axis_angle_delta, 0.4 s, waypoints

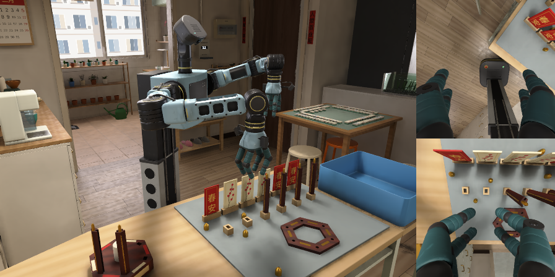R 473 -397 218, 0 -1 -100, 56 83 -1, 30, tips 19 -23 131, 19 23 131, -19 23 131, -19 -23 131. L 430 130 291, 0 0 -100, 0 -100 0, 112, tips 19 66 131, 19 -66 131, -19 -66 131, -19 66 131. Base. Camera 677 -1262 620, -36 88 -32, 93 37 -1

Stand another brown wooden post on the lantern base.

right position: 5.1 7.3 -1.9; rotation: 0.00 -0.02 1.00 13.3; gripper: 3.0; thumb: 0.0 0.1 0.0; index: 0.0 0.0 0.0; middle: 0.0 0.0 0.0; ring: 0.0 0.1 0.0
left position: 0.0 0.1 0.0; rotation: -0.97 -0.19 -0.13 0.1
base: 0.0 0.0 0.0
